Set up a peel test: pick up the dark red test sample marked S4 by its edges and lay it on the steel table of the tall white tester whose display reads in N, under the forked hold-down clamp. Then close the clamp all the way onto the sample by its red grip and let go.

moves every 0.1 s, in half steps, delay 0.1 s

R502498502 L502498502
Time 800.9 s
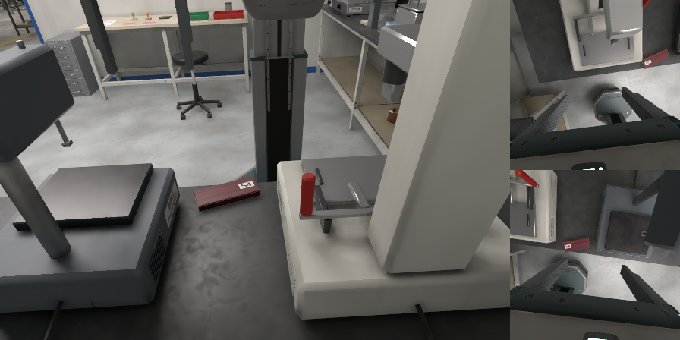C536 R452540384500600500400500498128e397476449 L572529400500600500400500498128e643474445

R510508504500506502500
R519526505497516504460
R537550510497532508460
R553574512494546511471
R567592514492556515500
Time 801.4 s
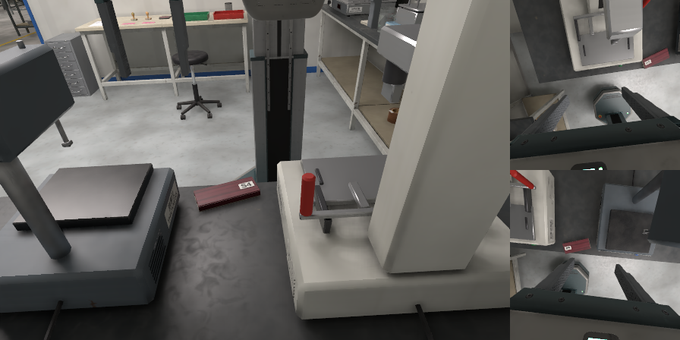C536 R455545384498600499400498508088e399478447 L572529400500600500400500498128e643474445

R574602516490562515500
R578608516488566514500
R580608517484568514500
R578610516484568514500e585544446
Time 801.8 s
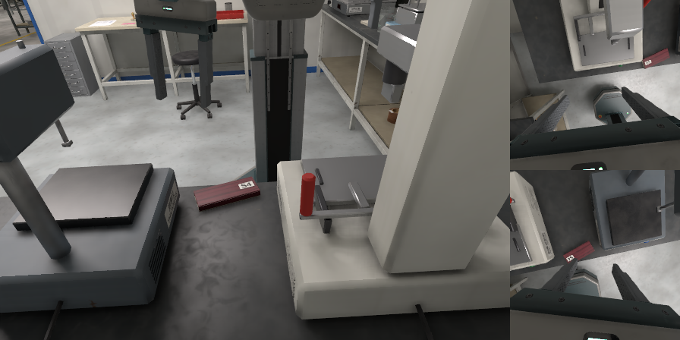C536 R465558386490599497407492536084e406482442 L572529400500600500400500497128e643474445

R578610516482568513500e591550447
R576610516480566513500
R576612516478566513500
R573612515476564510500
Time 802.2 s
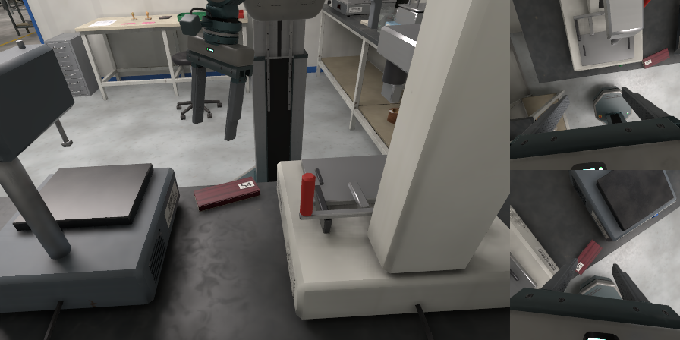C536 R477576388480598494427489567084e418489434 L572529400500600500400500497128e643474445

R569610515476564510500
R559598513476556508500
R549580512481546507500 L497498504
R531554509485530504500
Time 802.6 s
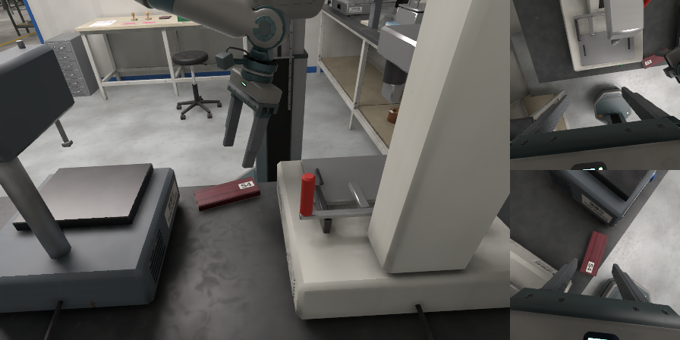C536 R488593390471595491455495589084e433500428 L572529400500600500400500497128e643474445

R517530507491518503500
hold
hold
hold
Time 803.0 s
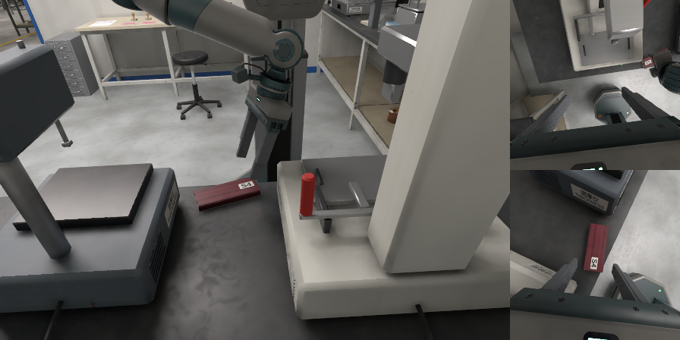C536 R492600391467594489467500595084e440506427 L572529400500600500400500497128e643474445

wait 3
R498496502
R497496504
hold
hold
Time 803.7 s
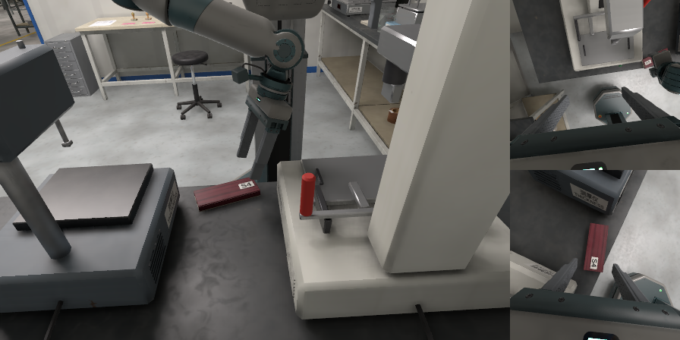C536 R492600391467594489468500595084e440506427 L572529400500600500400500497128e643474445

hold
R494518501
R488538498
R482560497
R479570495
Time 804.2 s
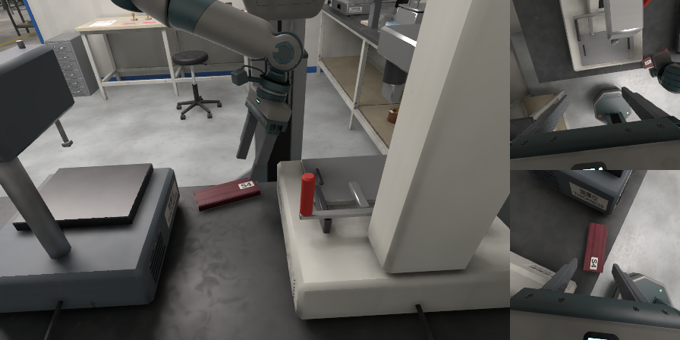C536 R491603391467594489467500595084e439508427 L572529400500600500400500498128e643474445

R480568497
R482558497498498498500
R488538500
hold
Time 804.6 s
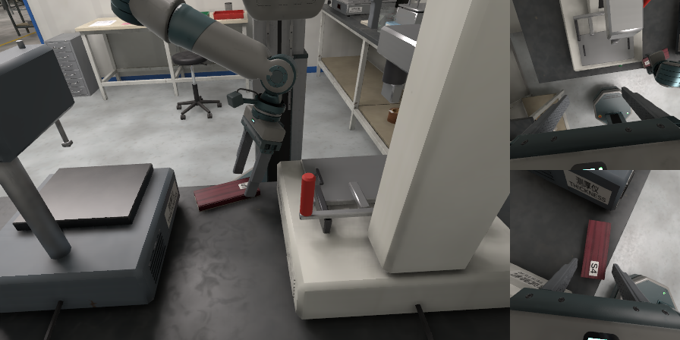C536 R488613390467594489467499595084e439513428 L572529400500600500400500498128e643474445

hold
R500502502500500500500
hold
R500500502500500500460
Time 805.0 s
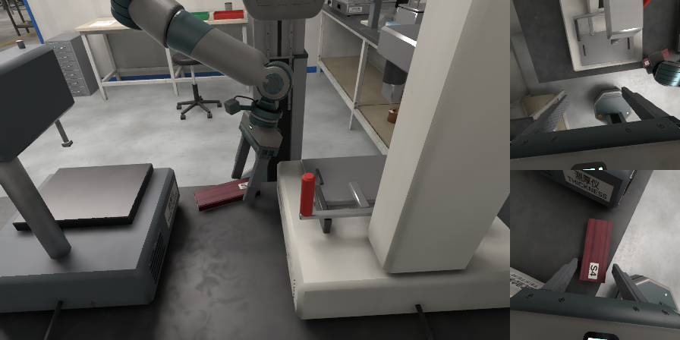C536 R487615390468594488467500594084e439515428 L572529400500600500400500498128e643474445

R500498502500500500460
R500498502500500500460
R500498502500500500490
R500498502500500500490
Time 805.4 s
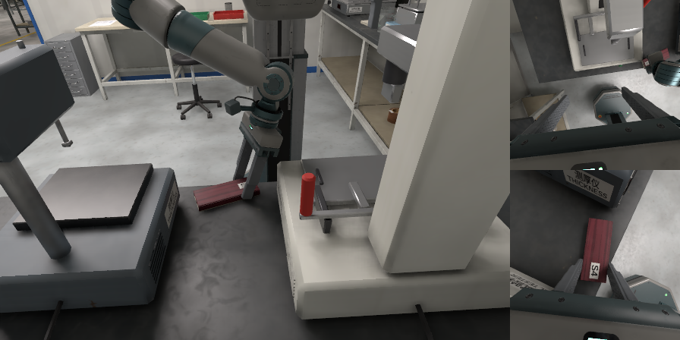C536 R487616390468594489467500594059e439515428 L572529400500600500400500497128e643474445

R500498502500500500490
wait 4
R499474504500510500500
R499446504500520500500
R497406504500536500500
R497378506500546500500
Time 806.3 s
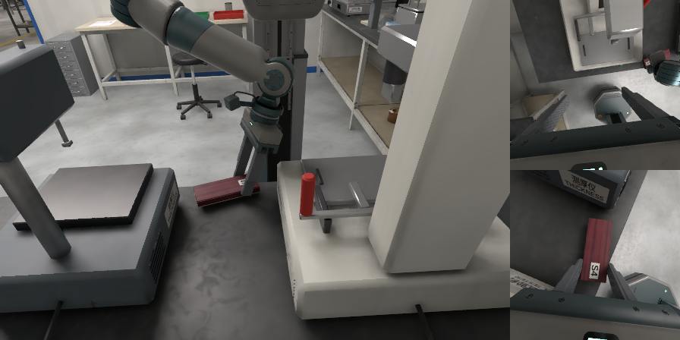C536 R488612390468594491472500596059e439514428 L572529400500600500400500497128e643474445

R503364505500560500500
R510366504500568502500
R518384501500576502500e532450487
R527406498500580502500e543462486
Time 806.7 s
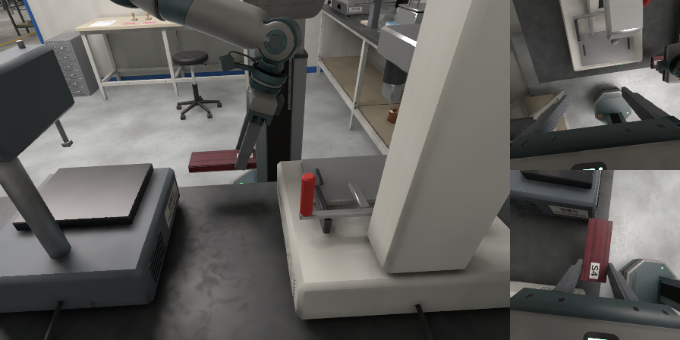C536 R489590390466594503509500600059e439503427 L572529400500600500400500497128e643474445

R535428495500580502500
R539444494500582500500
R544456491500582500500
R546464489500582500500
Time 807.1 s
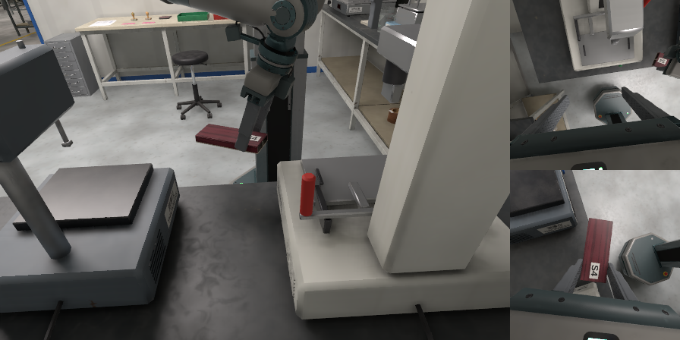C536 R494580389471594517551500586059e445499425 L572529400500600500400500497128e643474445

R549474487500582500500
R551480488500580500500
R553484486500582500500
R553488486500582500500
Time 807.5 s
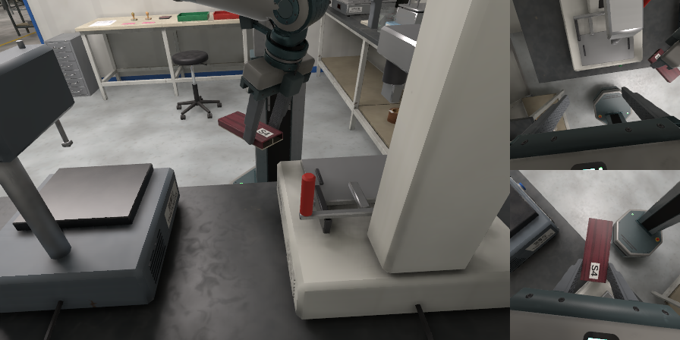C536 R501577387480594528580500560059e451500424 L572529400500600500400500498128e643474445

R553490484500582502500
R553492482498582502500
R556492480498582500500
R556492480498582500500
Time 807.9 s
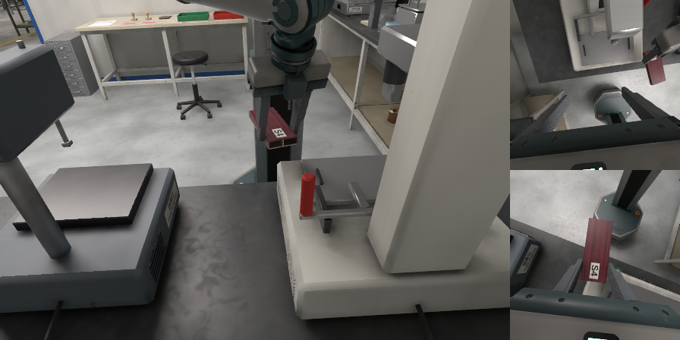C536 R511576383494594534599501514059e457501424 L572529400500600500400500497128e643474445

R554494480500582500500
R554496480500582500500
R554498478500582500500
R556498478500582498500
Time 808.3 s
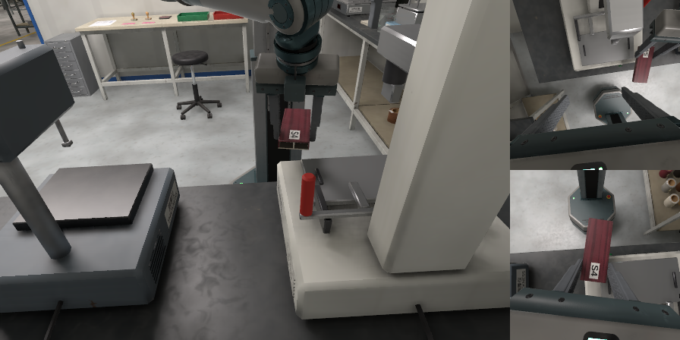C536 R520575379509594533596501470059e459503423 L572529400500600500400500497128e643474445

R554500476500582498500
R552502476500582498500
R552504476500582500500
R552506476500582500500
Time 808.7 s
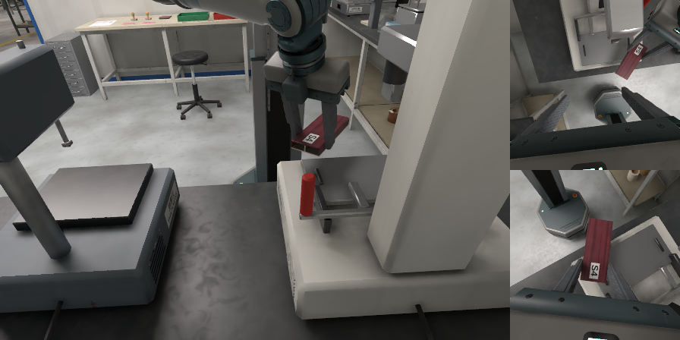C536 R527576376521594527577501436059e459504424 L572529400500600500400500497128e643474445

R550510475500584500500
R548512475498582500500
R547512473498582498500
R544512475498578498500
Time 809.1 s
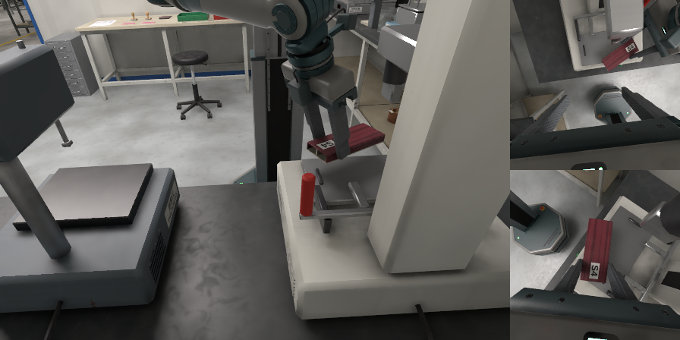C536 R535578371530594515542501409059e457505424 L572529400500600500400500497128e643474445

R540510478500568498500
R531508485500554498500
R520502491500534498500
hold
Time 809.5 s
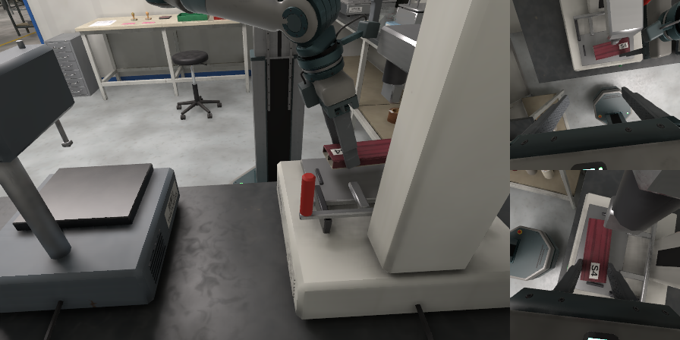C536 R541580368534594503508500400059e456505424 L572529400500600500400500497128e643474445

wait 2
R498498502
hold
R500500502
R504510501500502500500
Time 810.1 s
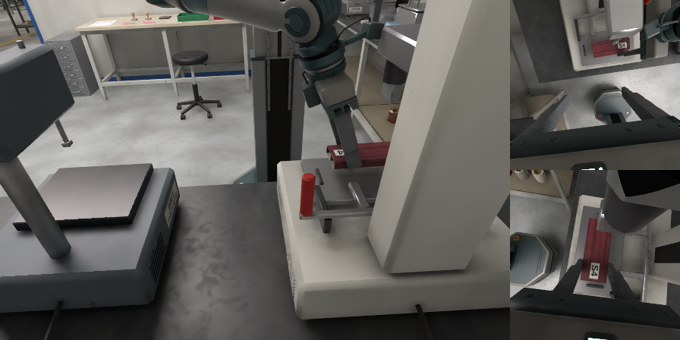C536 R542580367534594501503500400059e457505424 L572529400500600500400500497128e643474445

R509522497
R513534496
R513538496
R508534499498502500500
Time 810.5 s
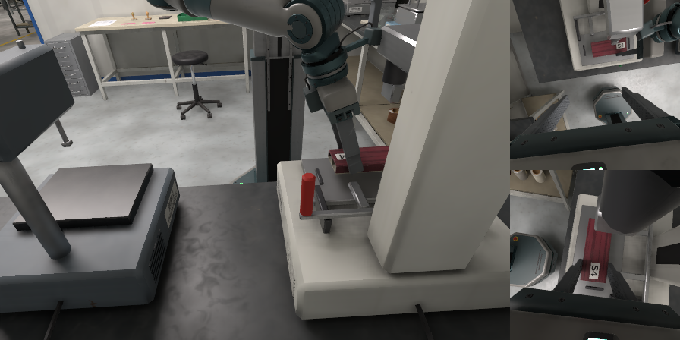C536 R544583367534594501502501400059e459507424 L572529400500600500400500497128e643474445

R504526501
R500514502
hold
hold
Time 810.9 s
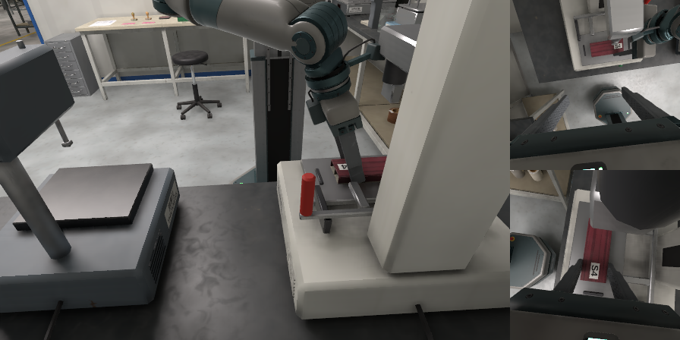C536 R545588366534594501501500400059e461509424 L572529400500600500400500498128e643474445

R497502504500500500514
hold
hold
hold
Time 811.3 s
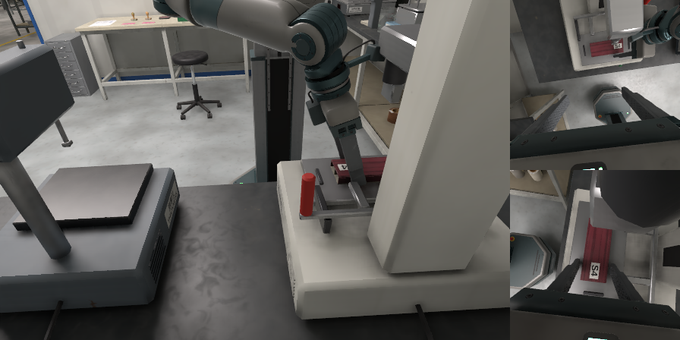C536 R545588366534594501501500400073e461510424 L572529400500600500400500497128e643474445

hold
hold
hold
R494476501
R484452501
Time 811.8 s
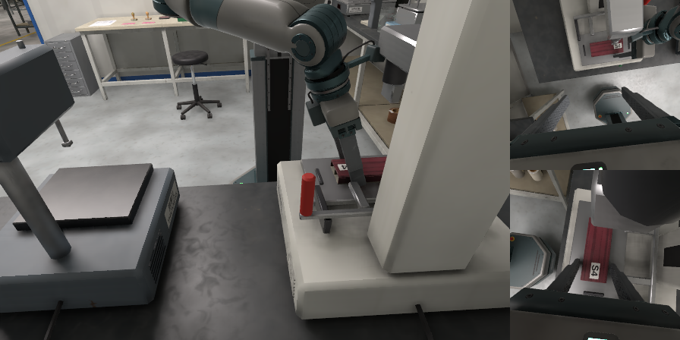C536 R545588366534594501501500400073e461510424 L572529400500600500400500498128e643474445

R466420499498504498500
R446400496499508494500
R421400488496516485500
R400408476495526477500
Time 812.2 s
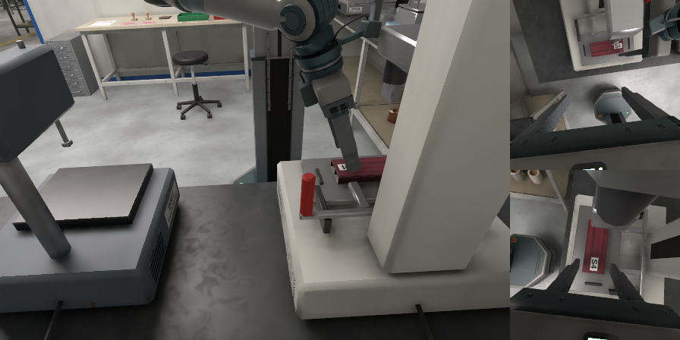C536 R540577365536593499499499400073e455505424 L572529400500600500400500497128e643474445

R387426458494532473500
R386436440495536469500
R398450415495536469500
R413464395495536469500
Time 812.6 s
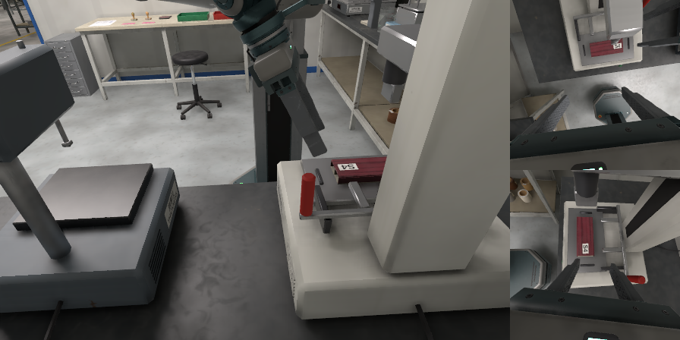C536 R523565358547587489482497402073e435501428 L572529400500600500400500497128e643474445

R434482380494534473500
R454500379496532475500
R483522400497524481500
R511542429
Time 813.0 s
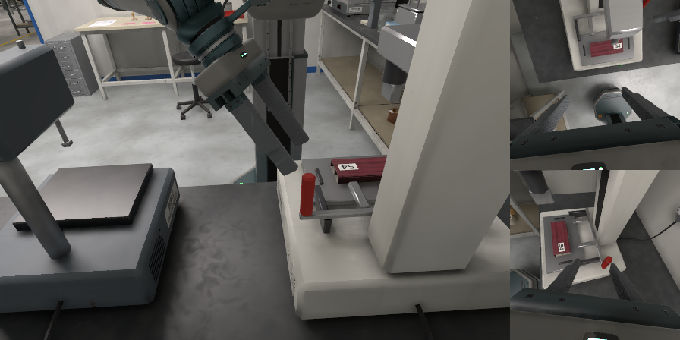C536 R513563340557579478465500406073e430505429 L572529400500600500400500497128e643474445

R531552454497508495500
R543558472
R544552480
R536544487
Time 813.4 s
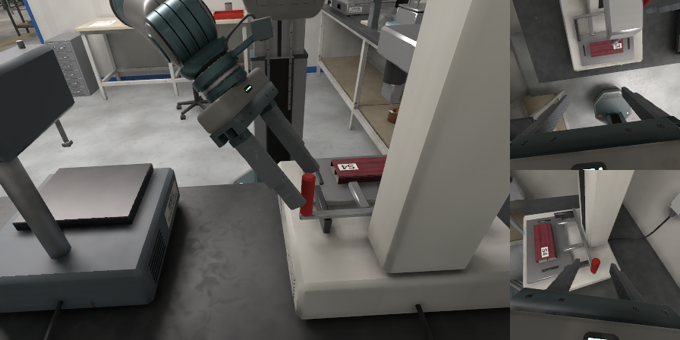C536 R517571332559577475460500408073e440510427 L572529400500600500400500498128e643474445

R525530494
hold
hold
R499500504498500500460
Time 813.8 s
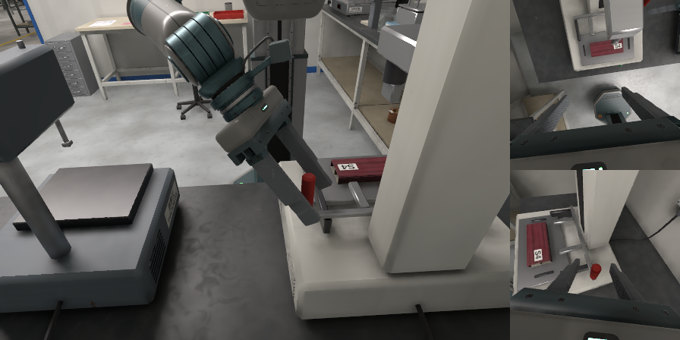C536 R521576330559577475460500408073e448514426 L572529400500600500400500498128e643474445

R499498504500500500460
R497498504500500500460
R499498504500500500467
hold
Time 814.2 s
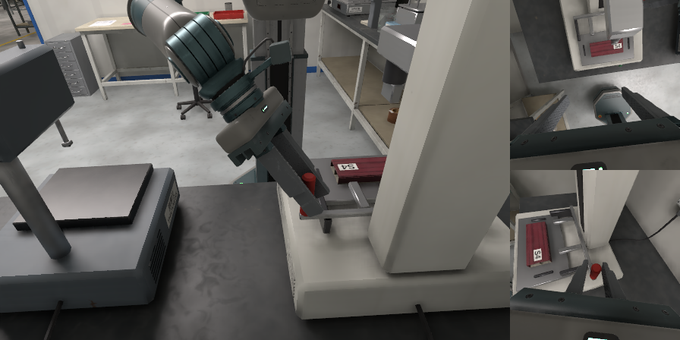C536 R521576330559577474460500408033e448514426 L572529400500600500400500497128e643474445

R499496504
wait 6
R499494504
hold
hold
R499494522
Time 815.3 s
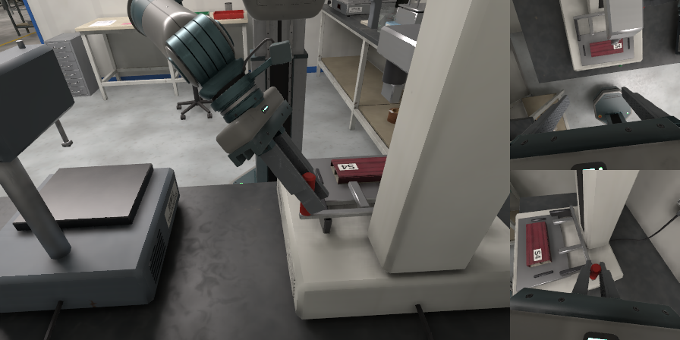C536 R521576330559577475460500408020e448514426 L572529400500600500400500498128e643474445

R498494540
R497494560
R497494572
R496494576
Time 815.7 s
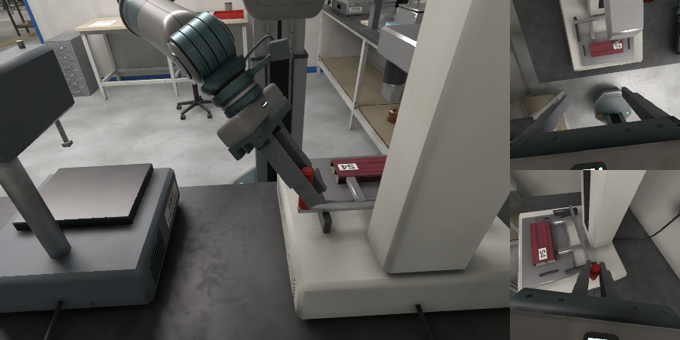C536 R521576336558577474459500409020e439514428 L572529400500600500400500497128e643474445

R497494574
R498494564
R498494552e464494513 L500498502
R499494542e477492507
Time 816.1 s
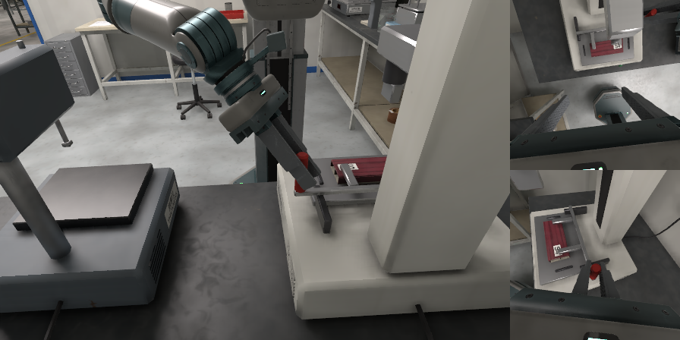C536 R521576345558577474459500409020e430513431 L572529400500600500400500497128e643474445

R499494534
R498494524
hold
R500494514
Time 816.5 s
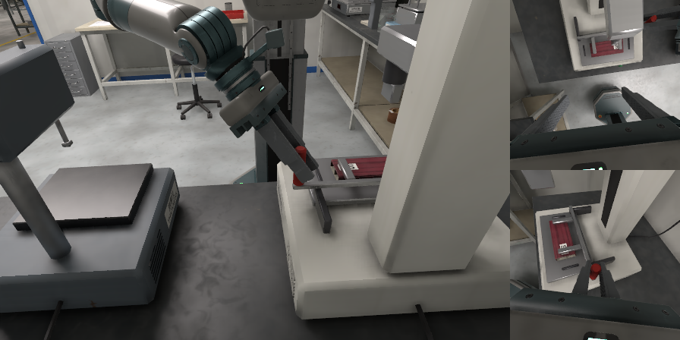C536 R521576349558577474460500409020e426511432 L572530399500600500400500497128e643474445

hold
hold
R500494514500500500538
hold
hold
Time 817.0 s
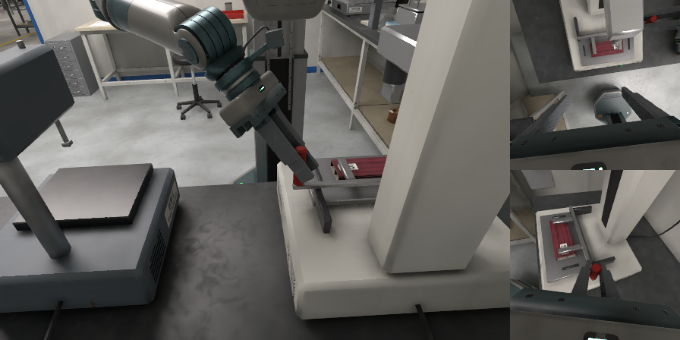C536 R521576350559577475460500408034e426511432 L572530400500600500400500498128e643474445

R498500502
R496500499
R487486504
R474464512 L500498502
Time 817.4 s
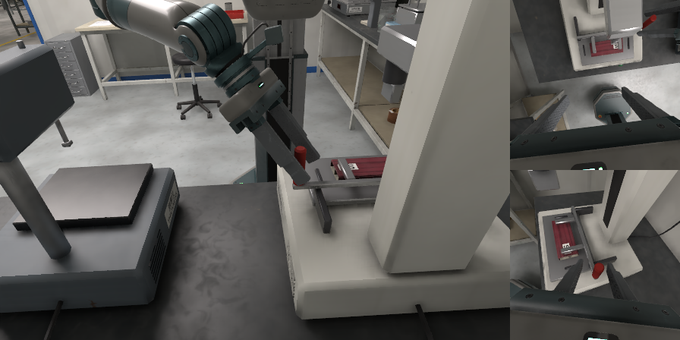C536 R520575351558577474460500408058e426511432 L572529400500600500400500498128e643474445

R454436523
R441412529
R437396531
R439390529
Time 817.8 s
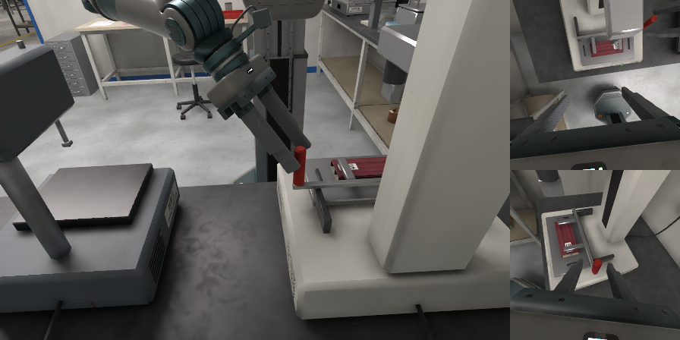C536 R515568353558577474459500409058e419507434 L572529400500600500400500497128e643474445

R450400525
R462418520
R477446515
hold
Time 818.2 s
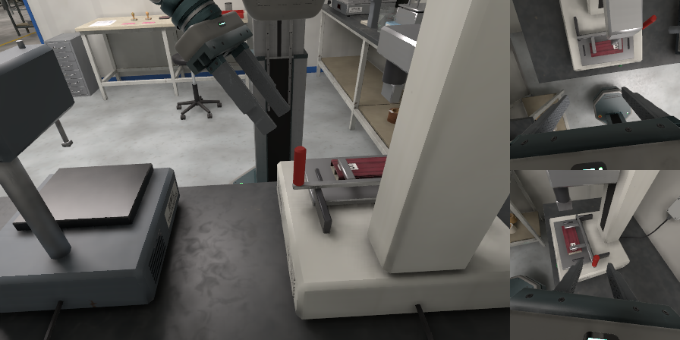C536 R506553356558577474459500409058e410499438 L572529400500600500400500497128e643474445

hold
hold
hold
hold
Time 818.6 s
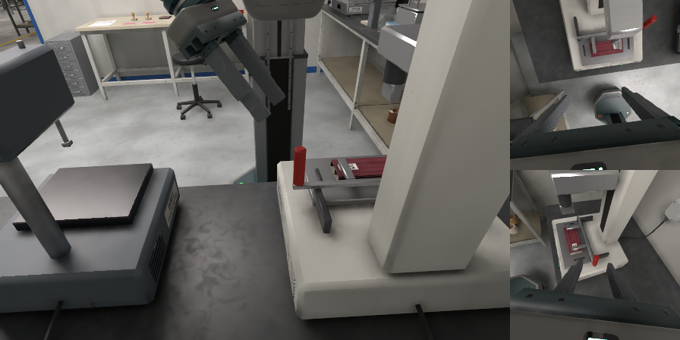C536 R505549357558577474460500409058e409497439 L572529400500600500400500497128e643474445

hold
R502498502
hold
hold
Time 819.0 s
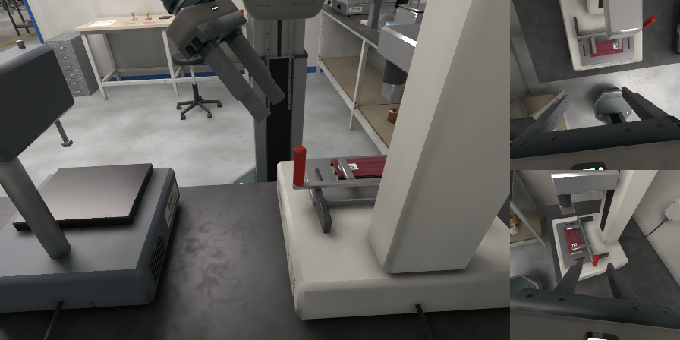C536 R505549357559577474460500408058e409497439 L572529400500600500400500498128e643474445

hold
hold
hold
hold
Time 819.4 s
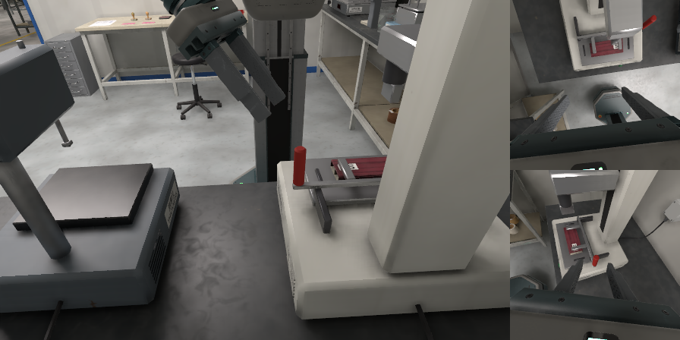C536 R505549357559577474460500408058e409497439 L572529400500600500400500498128e643474445

done
